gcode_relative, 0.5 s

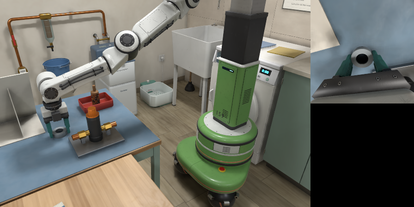R 967 -9 815, 0 0 -100, -100 5 0, 58. Camera 1068 933 1415, -46 -75 -48, -85 53 -1

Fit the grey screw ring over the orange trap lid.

G91 G1 X-2.4 Y2.7 Z31.5 A0.0 B0.1 C2.5 S48.3
